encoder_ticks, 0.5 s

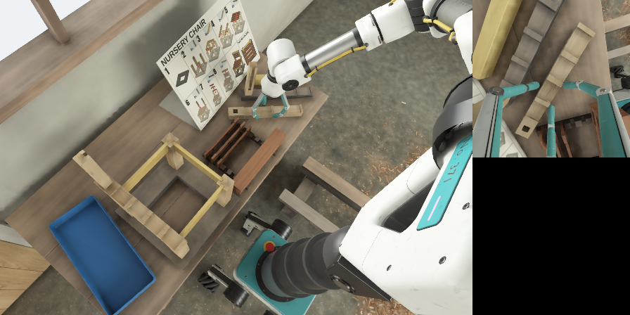R joints 36 60 -86 95 53 -51 -86, 398 -391 0, 0 0 -100, -68 73 0, 59, tips 0 -36 200, 31 18 199, -31 18 200. Torso joints 470. Base. Camera 176 205 966, 18 -36 -92, -79 -60 8
2452,2730,1069,3127,2655,1464,1074,59,0,-36,200,31,18,199,-31,18,200,470,0,0,2048

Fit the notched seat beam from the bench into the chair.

2443,2713,1067,3099,2652,1480,1069,56,0,-32,199,29,17,199,-29,16,200,470,0,0,2048
